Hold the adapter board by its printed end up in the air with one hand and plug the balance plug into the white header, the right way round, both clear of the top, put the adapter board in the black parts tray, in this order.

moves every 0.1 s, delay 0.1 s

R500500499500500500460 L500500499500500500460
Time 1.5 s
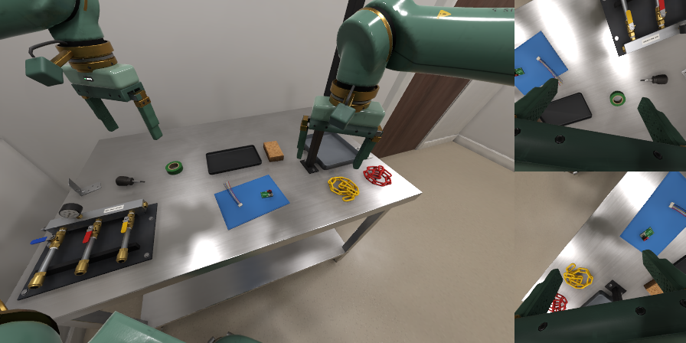C544 R540562320501600500404501528110e593509271 L434551329500600499404500528110e381512282

R495507503500507500460 L507504502502498494460
R488519509500517500460 L517512506505494485460e490525499
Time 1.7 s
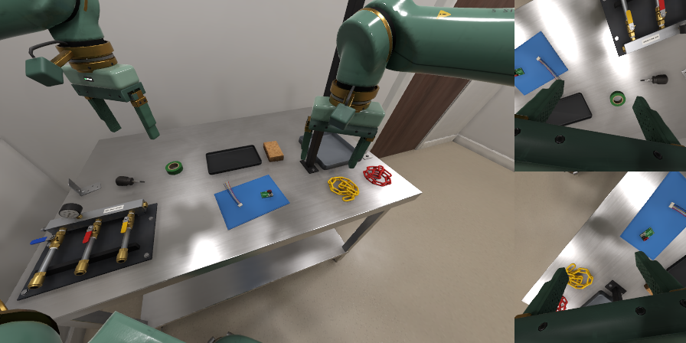C544 R540562320501600500404500529076e593509271 L434551329501600499404501527079e381512282

R481529514500523500475 L525519510507491479462e487531496
R477535518500525500500 L529522513508491477500
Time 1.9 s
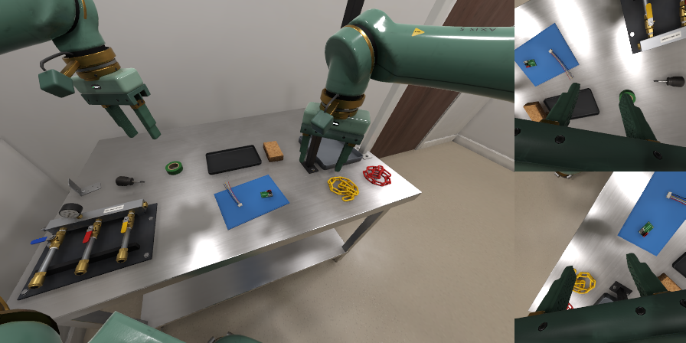C544 R535570324501600500412501548045e589514275 L441556332519598506404517521032e378520281

R475537519500525500500 L532522513508491477500
R475538520501525500500 L533521513508491477500
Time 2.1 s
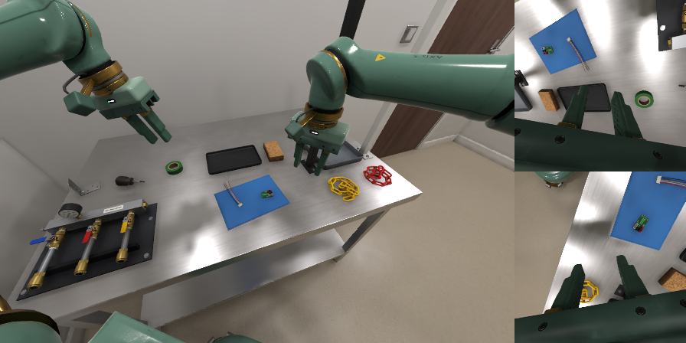C544 R529578328501600499423501564045e582520279 L448561335534593513407532515032e376525280

R475539520501525500500 L533521513509491477500
R475540519501525500500 L532521513509491477500
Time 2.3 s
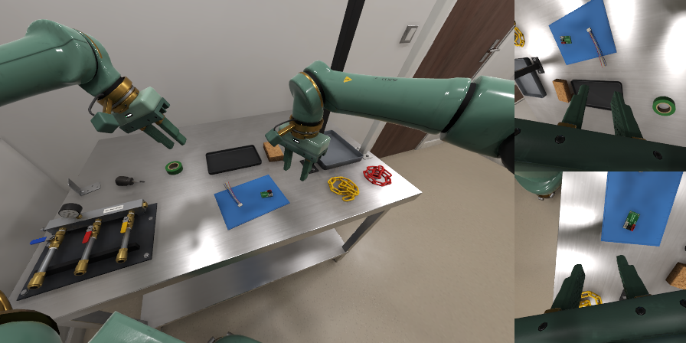C544 R525584332501600499433501575045e579523281 L453565337545587519411543512032e375527279

R477541517501525500500 L531521513509491477500
R479542516501525500500 L531521513509491477500
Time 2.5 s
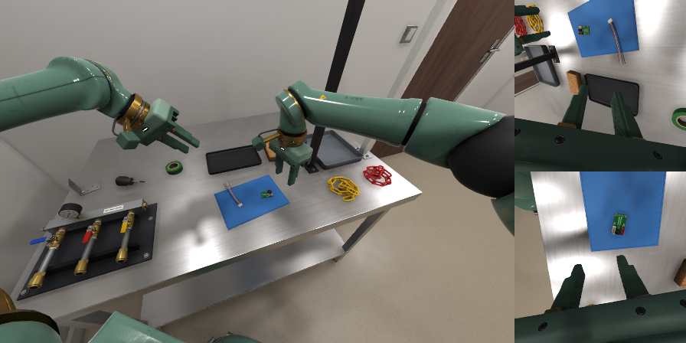C544 R519596337501600499453501588045e568533285 L462571341560574530421560509032e374533278

R484537513501522501500 L527517511508492479500
R490528508501518501500 L519511507507494482500
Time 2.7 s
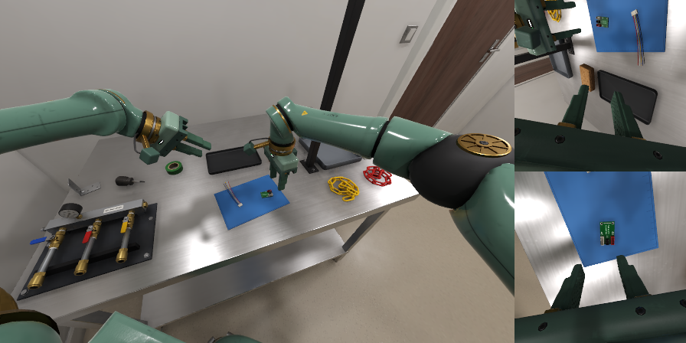C544 R515604340500600499469501595045e561539285 L468575344568562538431572507032e374535278

R495516504501511500500 L511505503505496488500
R498506501501504500500 L504502500
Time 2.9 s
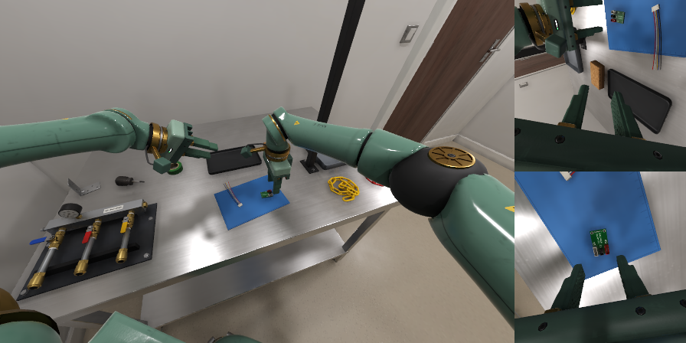C544 R514609341500600499479501598045e559542285 L471576345573554542437578508032e374536278

L501500499
R500499500501500500500
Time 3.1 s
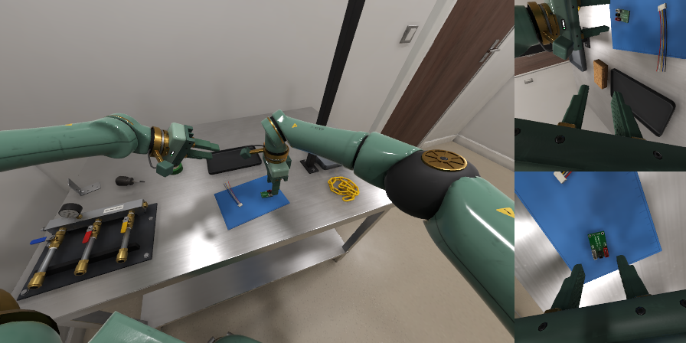C544 R513609341500600499479501598045e559543285 L471577345573553543438578508032e374536278

R500499500
hold
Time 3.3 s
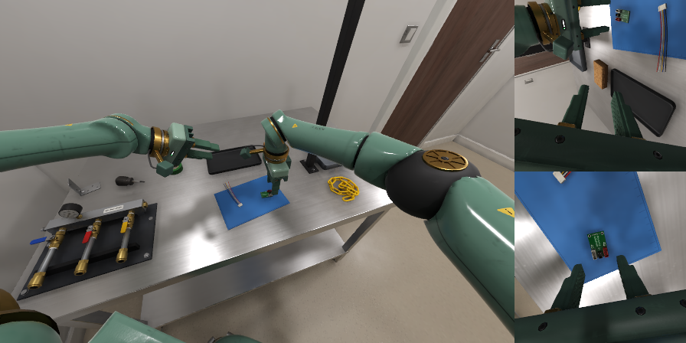C544 R513609341500600500479500598045e559542285 L471576345573553543438578508032e374536278

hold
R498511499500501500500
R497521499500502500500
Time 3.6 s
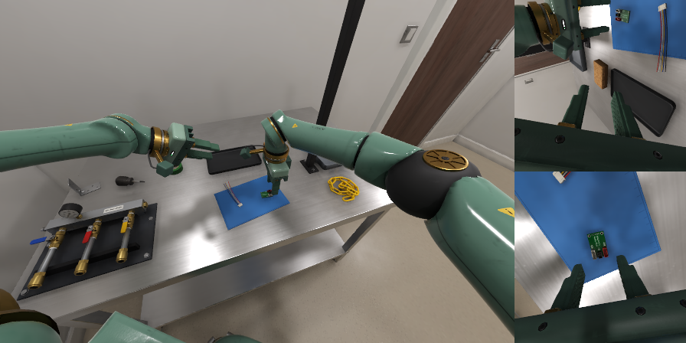C544 R513609341500600500480500598045e558544285 L471576345573553543438578508032e374536278

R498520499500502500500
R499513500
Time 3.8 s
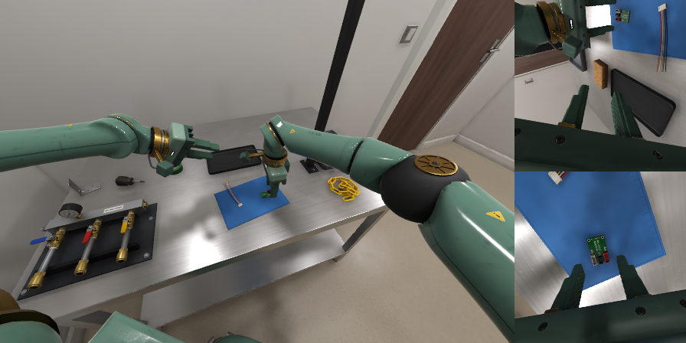C544 R513614341500600500481500598045e557545285 L471576345573553543438578508032e374536278

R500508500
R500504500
